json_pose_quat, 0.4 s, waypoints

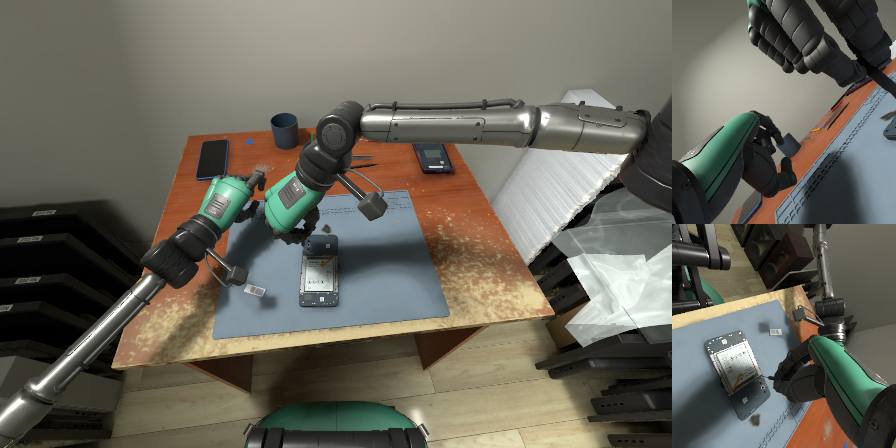R 436 64 845, 24 -6 -97, -47 87 -17, 0, tips 15 36 125, 21 47 122, 4 52 123, -9 33 67, -19 34 62. L 555 162 822, 74 -24 -63, -53 37 -76, 11, tips 17 -29 106, 18 -65 108, 7 -44 74, -10 -40 66, -21 -39 60. Base. Head 0 44. Camera 148 0 1258, 60 0 -80, 0 -100 0
{"right": {"position": [0.436, 0.064, 0.845], "rotation": [0.111, -0.251, 0.960, -0.060], "gripper": 0.000, "thumb": [0.015, 0.036, 0.125], "index": [0.021, 0.047, 0.122], "middle": [0.004, 0.052, 0.123], "ring": [-0.009, 0.033, 0.067], "little": [-0.019, 0.034, 0.062]}, "left": {"position": [0.555, 0.162, 0.822], "rotation": [0.283, -0.460, 0.777, -0.322], "gripper": 0.011, "thumb": [0.017, -0.029, 0.106], "index": [0.018, -0.065, 0.108], "middle": [0.007, -0.044, 0.074], "ring": [-0.010, -0.040, 0.066], "little": [-0.021, -0.039, 0.060]}, "base": [0.000, 0.000, 0.000], "head": [0.003, 0.766]}

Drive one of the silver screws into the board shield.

{"right": {"thumb": [0.015, 0.041, 0.123], "index": [0.021, 0.046, 0.121], "middle": [0.004, 0.050, 0.122], "ring": [-0.009, 0.032, 0.068], "little": [-0.019, 0.033, 0.063]}, "left": {"thumb": [0.017, -0.028, 0.106]}, "head": [0.004, 0.766]}
